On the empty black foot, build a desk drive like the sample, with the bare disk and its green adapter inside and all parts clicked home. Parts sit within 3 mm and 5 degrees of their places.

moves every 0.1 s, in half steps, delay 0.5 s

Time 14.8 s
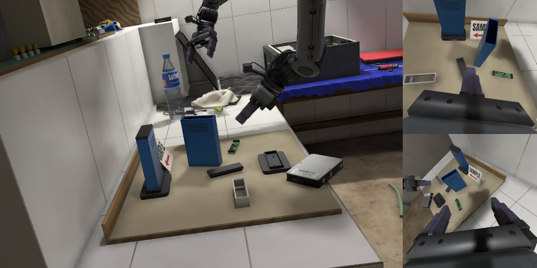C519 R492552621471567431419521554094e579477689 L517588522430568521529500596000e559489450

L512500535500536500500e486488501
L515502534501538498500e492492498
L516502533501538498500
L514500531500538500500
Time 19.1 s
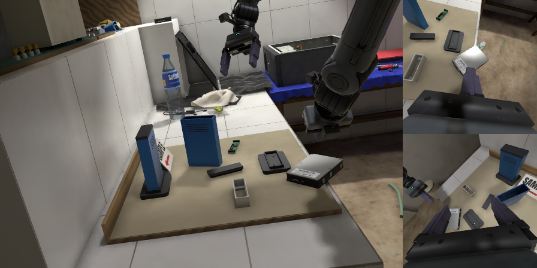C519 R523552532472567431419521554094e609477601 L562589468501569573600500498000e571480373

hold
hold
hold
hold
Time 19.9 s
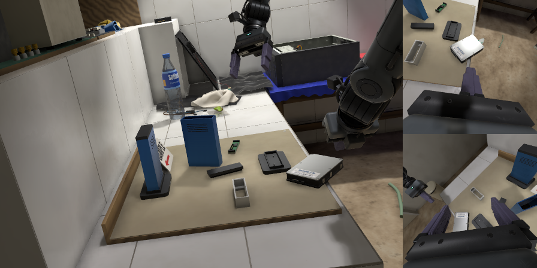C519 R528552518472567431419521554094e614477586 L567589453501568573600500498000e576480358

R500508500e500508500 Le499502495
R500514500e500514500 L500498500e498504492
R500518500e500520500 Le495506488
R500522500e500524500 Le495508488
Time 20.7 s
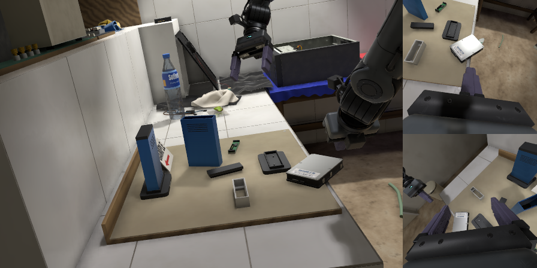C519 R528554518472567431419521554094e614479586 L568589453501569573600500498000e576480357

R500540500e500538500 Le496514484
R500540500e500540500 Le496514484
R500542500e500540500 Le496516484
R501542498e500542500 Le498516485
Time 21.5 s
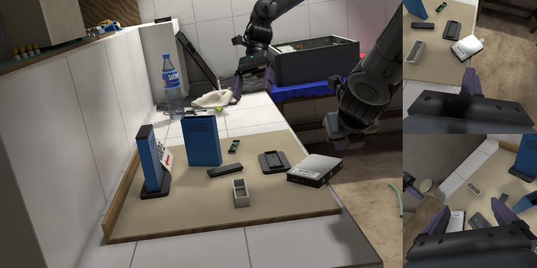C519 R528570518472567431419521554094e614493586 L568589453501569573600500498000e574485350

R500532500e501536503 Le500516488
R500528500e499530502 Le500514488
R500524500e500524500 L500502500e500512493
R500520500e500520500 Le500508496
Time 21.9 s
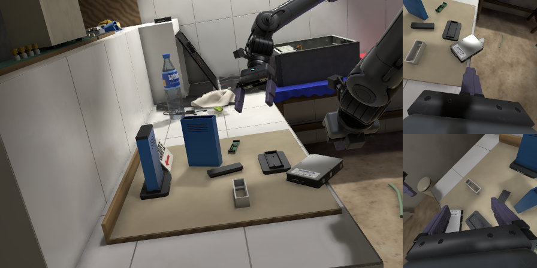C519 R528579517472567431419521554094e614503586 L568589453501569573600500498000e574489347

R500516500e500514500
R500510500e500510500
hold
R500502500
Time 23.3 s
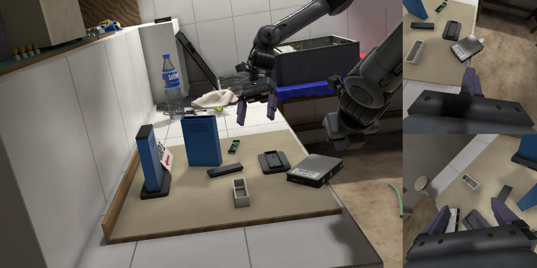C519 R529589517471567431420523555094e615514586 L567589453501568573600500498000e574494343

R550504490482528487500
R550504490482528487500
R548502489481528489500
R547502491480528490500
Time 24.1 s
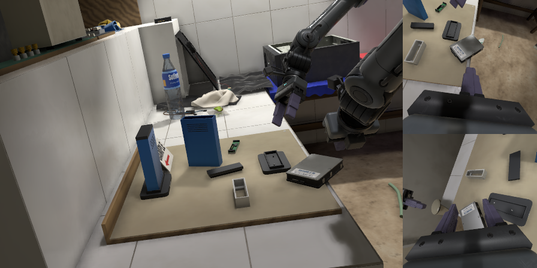C519 R549590513457559431455552573058e637510592 L568589453501568573600500498000e574494343

R547502491479528497500
R547504491479528497500
R547504491478528498500
R546504493478530498500
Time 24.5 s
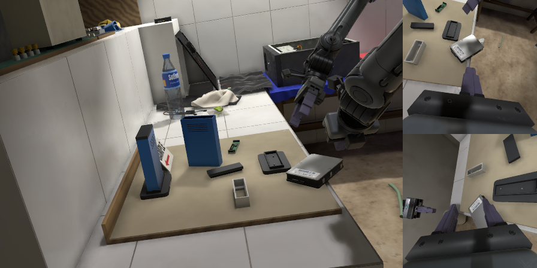C519 R560591511446552433475566571058e647508592 L568589453501568573600500498000e574494343

R546506493477530500500e569520458
R542510492478528501500e567524449
R537516492480528502500
R533520492479528504500
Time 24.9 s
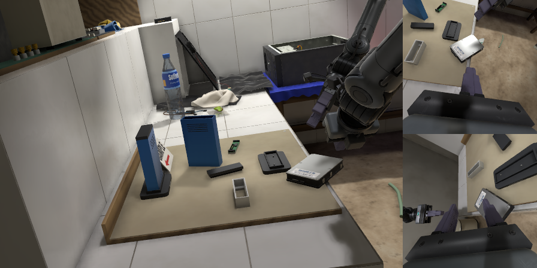C519 R571591509434544439492577563058e659509589 L568589453501568573600500498000e574494343

R528524491478528506500
R526532492480530507500
R521538492482530508500
R516544489480528509500
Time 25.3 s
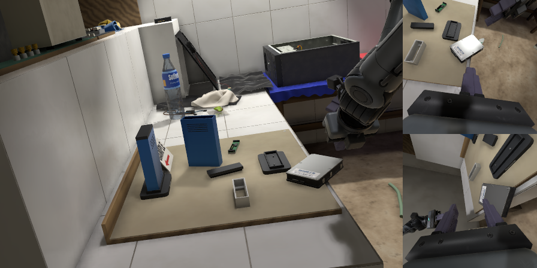C519 R581593508421534449505587549058e673513581 L568589453501568573600500498000e574494343

R509550489480528509500
R504558489480530509500
R502562489482530510500
R503562488484528511500
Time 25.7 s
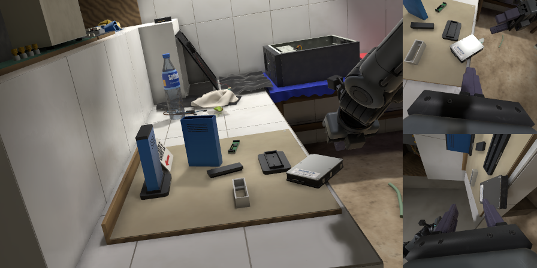C519 R587598506410523463511594533058e684521565 L568589453501569573600500498000e574494343

R502558489487526511500
R502548492489522507500
R501534494491516507500
R501518498
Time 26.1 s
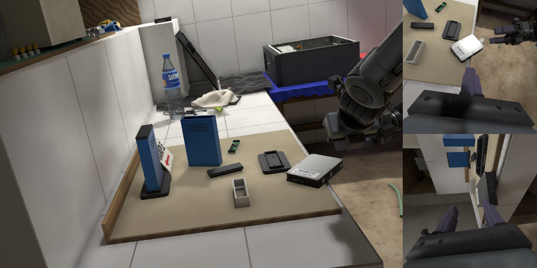C519 R590610504403512481509598515058e688532542 L568589453501569573600500498000e574494343

hold
hold
hold
hold
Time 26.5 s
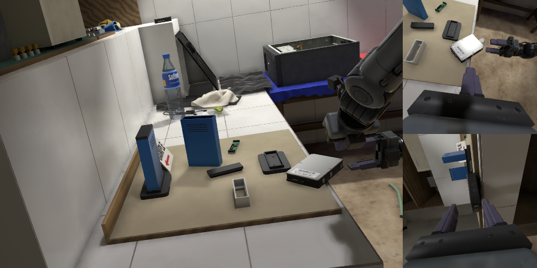C519 R591622501400503500503600503058e681541518 L568589453501569573600500498000e574494343

hold
hold
hold
R480500502500502500500
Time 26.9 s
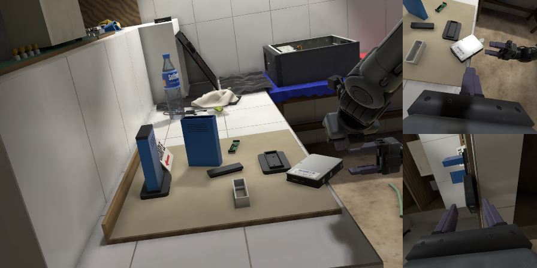C519 R591624501400501503501600502058e678543513 L568589453501568573600500498000e574494343

R460500502
R446500501497502501500
R445500502
R452500502
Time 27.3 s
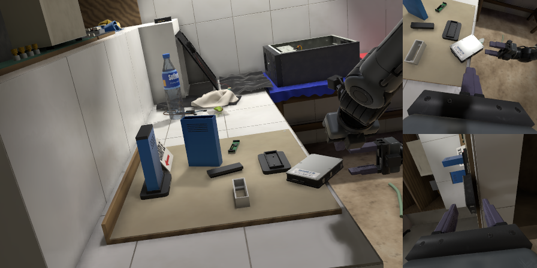C519 R591624501400501503501600502058e678543513 L568589453501568573600500498000e574494343

R462500501
R469500500
R477500500
R486500501
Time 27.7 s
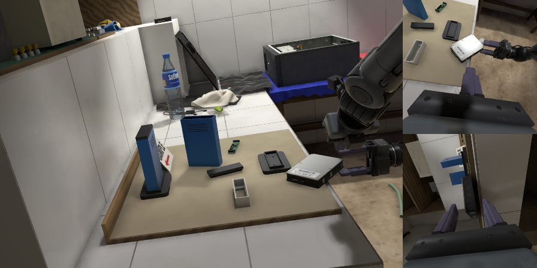C519 R582624501400501504501600500058e674545513 L567589453501568573600500498000e574494343

hold
hold
hold
hold
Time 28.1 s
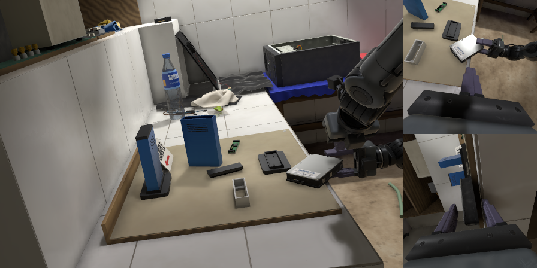C519 R574624502400501504501600500058e670547514 L568589453501568573600500498000e574494343

R500500500500500500460
R500500500500500500460
R500500500500500500460
hold
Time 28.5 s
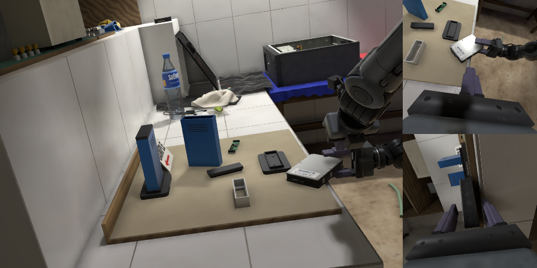C519 R572624502400501504501600500058e669547514 L568589453501568573600500498000e574494343

hold
R500500500500500500460
R500500500500500500465
hold
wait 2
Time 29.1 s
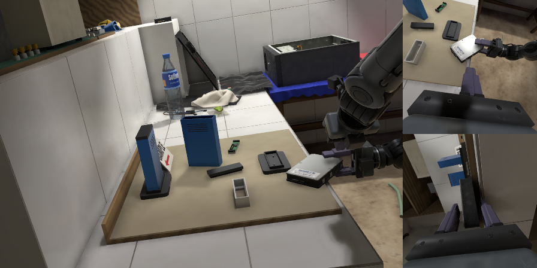C519 R572624502400501504501600500042e669547514 L568589453501568573600500498000e574494343

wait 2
R500484500
R500468500501500498500
R497458501502500501500
R493456500503500502500
R478458498505500499500
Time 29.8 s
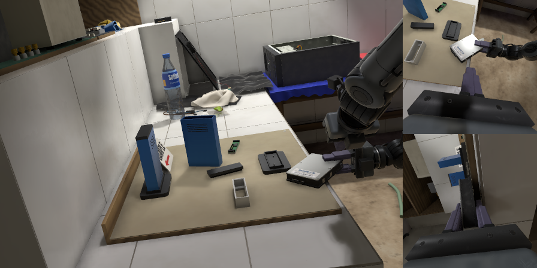C519 R572624502400501504501600500030e669547514 L568589453501568573600500498000e574494343

R465464500508498495500
R453468500508498495500
R448474502508500495500
R454480498508500495500
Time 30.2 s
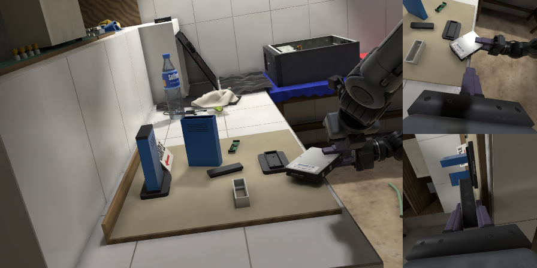C519 R572618502400503504503600502030e674545518 L568589453501568573600500498000e574494343

R464484497505498496500
R481490500503498499500
hold
R500498500499500502500
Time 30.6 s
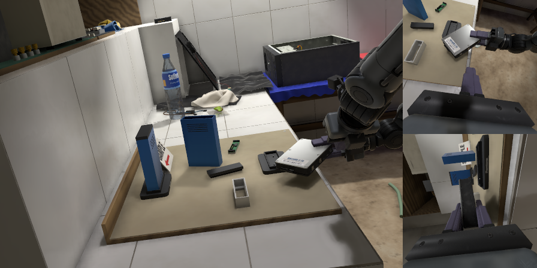C519 R566612502400508504508599508030e676544524 L568589453501568573600500498000e574494343

hold
hold
hold
hold
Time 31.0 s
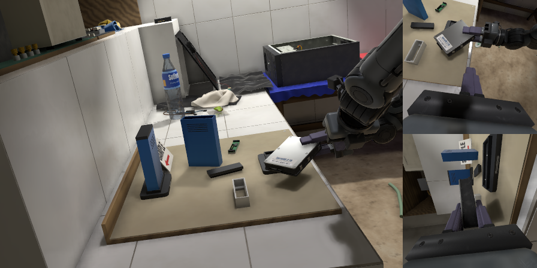C519 R558609502401512504512598513030e674545526 L568589453501568573600500498000e574494343

R497492510503494499500
R493486516508486495500
R486480527511480493500
R483476532515476490500
R482472534518474490500
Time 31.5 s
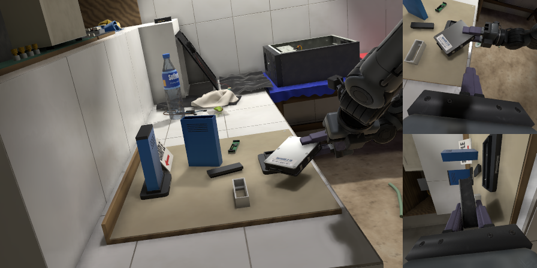C519 R558609502401512504513598512030e674545526 L568589453501568573600500498000e574494343

R485472533517472491500
R485472533518472492500
R484472535520472493500
R482472534519474495500e473460577
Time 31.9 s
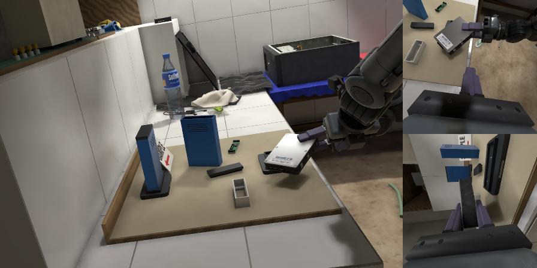C519 R556606505402517495516597519030e674543537 L568589453501568573600500498000e574494343

R484472535519474495500e471458571
R485472533519472495500e464452572
R485474537521472496500e460448567
R485476537522474499500
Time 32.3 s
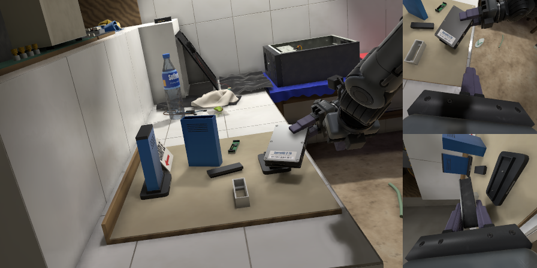C519 R553601512407529478519591537030e671535558 L568589453501568573600500498000e574494343

R486478536522474499500
R486480536522472499500
R483482536521472501500
R483484536520474502500
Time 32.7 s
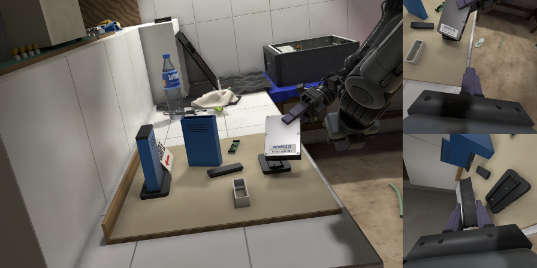C519 R550595519415539464514582555030e663525575 L568589453501568573600500498000e574494343

R485486537521474503500
R487488537520472505500
R485490537520472505500
R485492537522474506500
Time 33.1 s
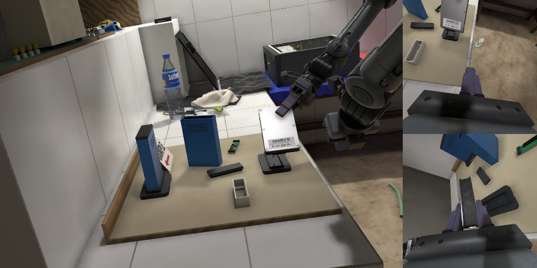C519 R547591527425548454502571571030e654513588 L568589453501568573600500498000e574494343

R485492537521474508500
R486494538518474508500
R484494539517474510500
R484498539519472511500
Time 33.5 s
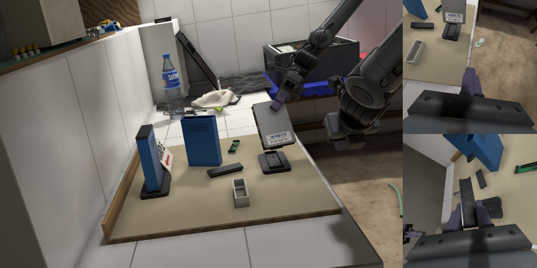C519 R544589535434555449487559579030e645504595 L568589453501568573600500498000e574494343

R484498539519472511500
R485498537518474513500
R485498537518474513500
R485498537517472515500
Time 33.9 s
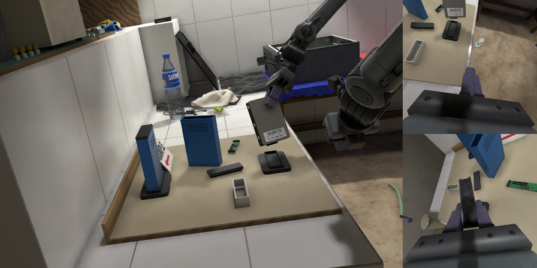C519 R541587544444561445465543583030e639498597 L568589453501568573600500498000e574494343

R484496539516472516500
R484496539514474515500
R483496536514476515500
R486498527511480513500
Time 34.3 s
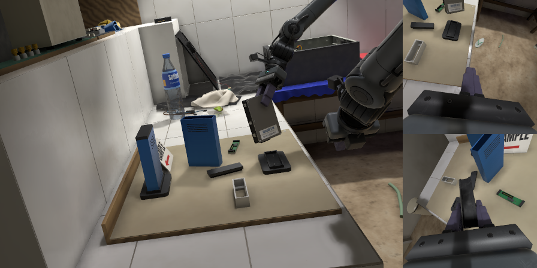C519 R537587553450565443444527579030e634497598 L568589453501569573600500498000e574494343

R492498518507486509500
R497498510502492504500
R497496505501498503500
hold
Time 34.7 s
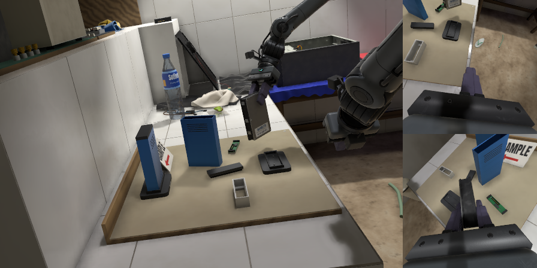C519 R534587561455567441427510567030e629497597 L568589453501569573600500498000e574494343

hold
hold
hold
hold
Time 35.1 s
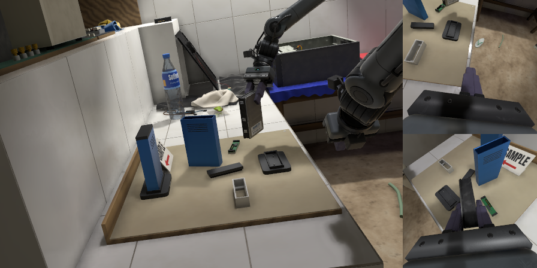C519 R532587565457568440419500559030e626498597 L568589453501569573600500498000e574494343

R499498502
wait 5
R488498505500494500500
R474500508500486500500
R458500508499480502500
R451502508499476502500
R455500506499478502500
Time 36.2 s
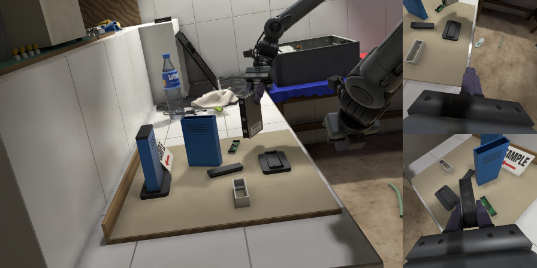C519 R532587566457568441419500559030e626498597 L568589453501569573600500498000e574494343

R463498504499482502500
R472502504500484500500
R474504505500484500500
R469506509500486500500e415482447
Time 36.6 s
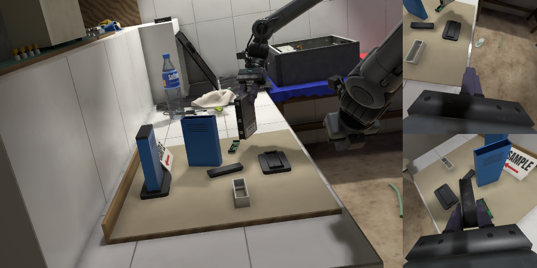C519 R526588567464568436413500549030e617502593 L568589453501569573600500498000e574494343

R468510511500486500500e420496434
R477516507502490501500e450510447
R492522502502494501500e481518470
R502518501e495514488
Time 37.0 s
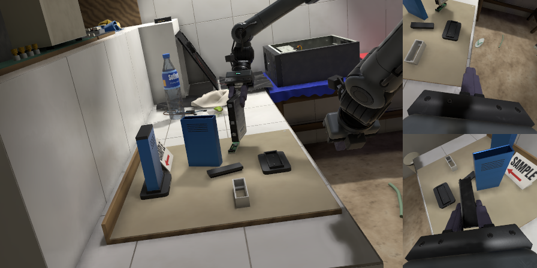C519 R518589568474567431407500536030e596502584 L568589453501568573600500498000e574494343

Re501504498
hold
R499498502
R502500501
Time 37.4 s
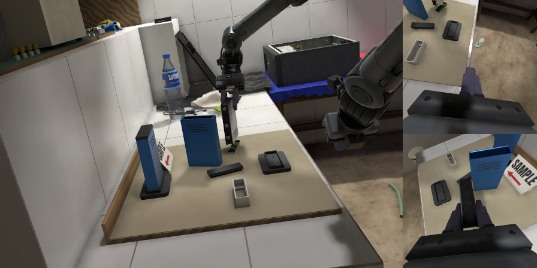C519 R512592569480568429404499527030e580500572 L567589452501569573600500498000e574494343

R502504501
R500506500e503504502
R500508500e504502505
R499506502e504504500
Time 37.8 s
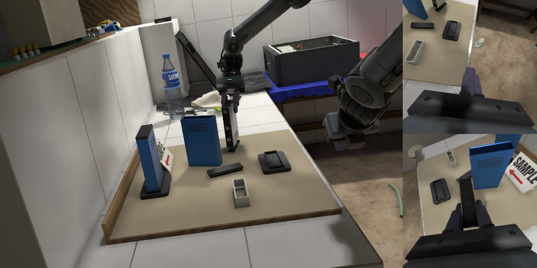C519 R513593569480568429404500527030e580502570 L568589453501568573600500498000e574494343

R499504502e503502502
R500502500e502500504
R500500500e502500504
Re502500501
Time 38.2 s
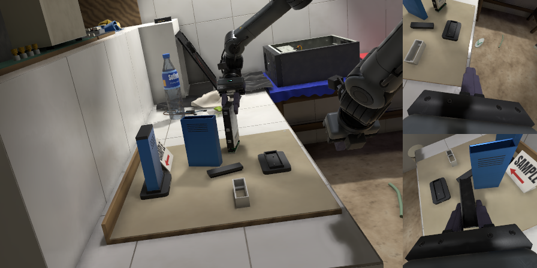C519 R513595569480568429404500527030e580503570 L568589453501569573600500498000e574494343

hold
hold
R500506500
R500510500e500508496
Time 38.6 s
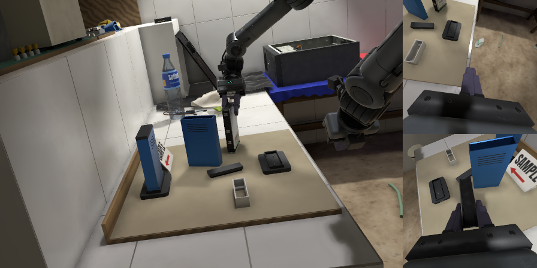C519 R513596569480568429404500527030e581503571 L568589453501568573600500498000e574494343

R501512498500500500500e504506500
Re503504502
hold
L501500498
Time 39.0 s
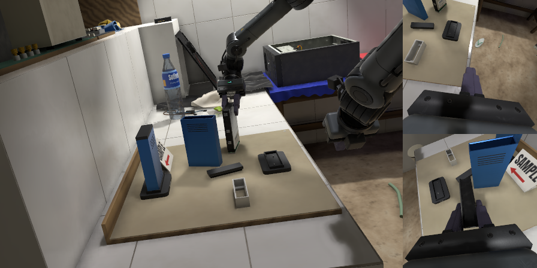C519 R513596569480568429404500527030e581503571 L568589453501568573600500498000e574494343

hold
hold
R501490498e512480526
R504468498e522456548
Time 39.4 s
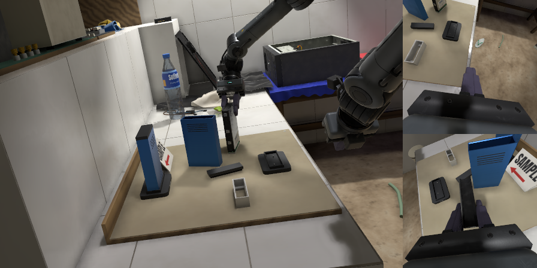C519 R512596569481568429404501527030e581504570 L567589453501568573600500498000e574494343

R503446499e526446550
R503440499
R517458487
R536478470497498501500
R557490455497496501500
R568494445498496499500
